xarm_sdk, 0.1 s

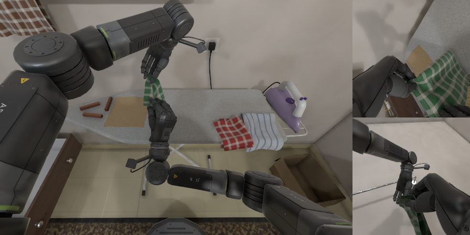R 453 82 1128, 89 43 15, 18 -64 75, 0, tips 16 39 125, 21 52 126, 3 48 126, -13 47 122, -27 49 109. L 560 88 1141, -40 45 -80, -92 -14 38, 0, tips 15 -39 124, 22 -52 126, 4 -54 125, -12 -47 122, -28 -51 109. Base. Head 0 49. Camera 71 0 1485, 66 0 -75, 0 -100 0
right.set_servo_cartesian([452.5, 82.2, 1127.9, 78.7, -40.0, 123.0])
right.set_gripper_position(0)
right.move_thumb(15.5, 39.1, 125.4)
right.move_index(21.4, 51.6, 126.0)
right.move_middle(2.9, 47.8, 126.4)
right.move_ring(-12.8, 46.6, 121.8)
right.move_little(-27.2, 48.7, 109.4)
left.set_servo_cartesian([559.9, 88.4, 1141.4, 154.7, 28.1, -93.6])
left.set_gripper_position(0)
left.move_thumb(15.0, -39.0, 124.0)
left.move_index(21.8, -52.4, 126.0)
left.move_middle(3.7, -53.7, 125.4)
left.move_ring(-12.3, -46.6, 121.6)
left.move_little(-27.7, -51.2, 108.8)
base.move(0.0, 0.0, 0.0)
head.move(0.0, 48.6)

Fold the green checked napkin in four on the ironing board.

right.set_servo_cartesian([451.7, 62.5, 1118.6, 78.7, -40.0, 123.0])
right.move_thumb(17.0, 58.0, 118.8)
right.move_index(20.1, 41.4, 122.3)
right.move_middle(4.1, 42.6, 123.5)
right.move_ring(-12.8, 47.3, 121.7)
right.move_little(-27.2, 49.4, 109.4)
left.set_servo_cartesian([559.8, 68.8, 1132.2, 154.7, 26.3, -93.7])
left.set_gripper_position(1)
left.move_thumb(16.0, -45.0, 121.7)
left.move_index(20.1, -46.2, 123.8)
left.move_middle(4.3, -51.5, 124.2)
left.move_ring(-12.3, -47.0, 121.6)
left.move_little(-27.8, -51.9, 109.5)
head.move(0.0, 48.5)
